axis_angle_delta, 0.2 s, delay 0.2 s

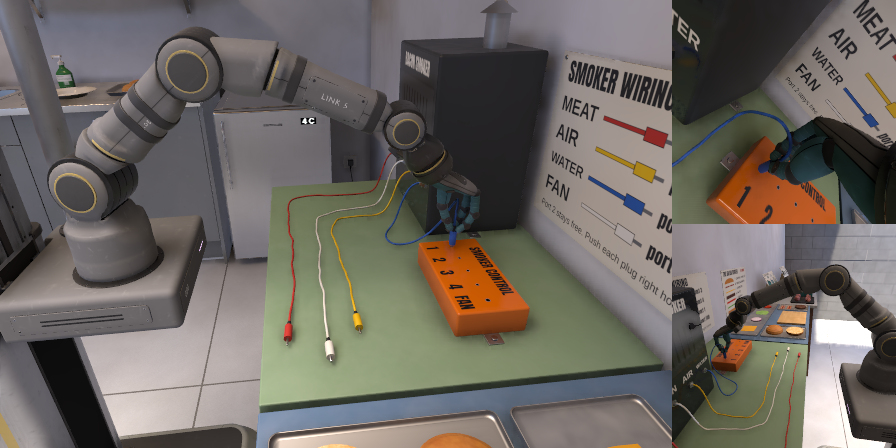R 656 -41 89, 0 0 -100, 100 -1 0, 1, tips 13 31 104, 20 44 105, 5 45 105. Base. Camera 378 -700 456, 9 88 -46, 99 -11 -3

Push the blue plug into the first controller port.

position: -0.1 0.1 -0.4; gripper: 0.0; thumb: 0.0 1.1 -0.3; index: -0.1 -0.5 -0.1; middle: 0.0 -0.7 -0.2
